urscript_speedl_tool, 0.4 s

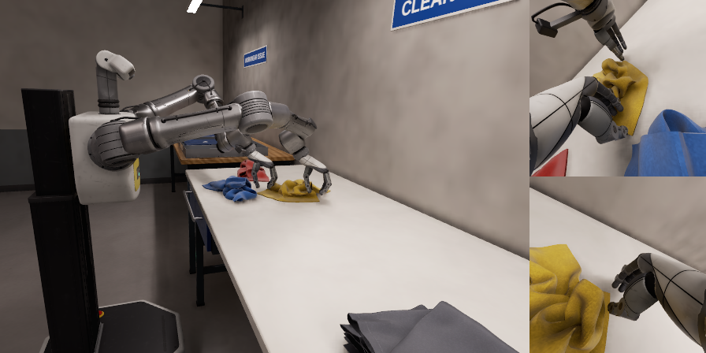R 214 358 1224, 0 100 0, 99 0 -15, 29, tips 15 28 134, 25 73 135, 7 74 135, -11 74 131. L 6 367 1306, 0 100 0, -100 0 -1, 30, tips 15 -28 134, 25 -74 135, 7 -74 135, -11 -74 131. Base. Camera 1227, 1 24 97, 100 -3 0

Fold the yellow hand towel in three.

speedl(in_tool([0.005, -0.004, 0.061, 0.01, 0.01, -0.11]), a=5) # right
rq_move(183) # right
set_thumb([0.000, 0.000, 0.000]) # right
set_index([0.000, 0.000, 0.000]) # right
set_middle([0.000, 0.000, 0.000]) # right
set_ring([0.000, 0.000, 0.000]) # right
speedl(in_tool([-0.001, -0.001, 0.044, 0.00, 0.00, 0.00]), a=5) # left
rq_move(180) # left
set_thumb([0.000, 0.000, 0.000]) # left
set_index([0.000, 0.000, 0.000]) # left
set_middle([0.000, 0.000, 0.000]) # left
set_ring([0.000, 0.000, 0.000]) # left
set_base([0.000, 0.000, 0.000])
